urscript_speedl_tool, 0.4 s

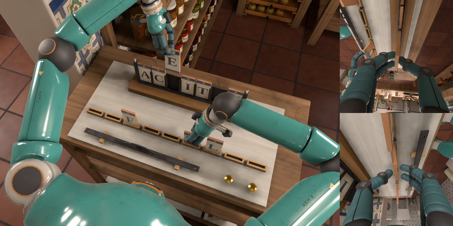R 56 815 393, -32 94 12, -36 0 -93, 16, tips 0 -16 146, 12 16 146, -12 17 146. L -16 664 629, 31 93 -18, 36 6 93, 2, tips 0 11 145, 12 -8 146, -12 -9 146. Base. Camera 941, -2 86 50, 100 2 0

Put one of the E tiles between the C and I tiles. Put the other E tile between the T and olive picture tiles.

speedl(in_tool([0.008, 0.000, 0.022, 0.00, 0.00, 0.00]), a=5) # right
rq_move(252) # right
set_thumb([0.000, 0.019, 0.000]) # right
set_index([0.000, -0.015, 0.000]) # right
set_middle([0.000, -0.012, 0.000]) # right
speedl(in_tool([0.000, 0.000, 0.000, 0.00, 0.00, 0.00]), a=5) # left
rq_move(255) # left
set_thumb([0.000, 0.000, 0.000]) # left
set_index([0.000, 0.000, 0.000]) # left
set_middle([0.000, 0.000, 0.000]) # left
set_base([0.000, 0.000, 0.000])
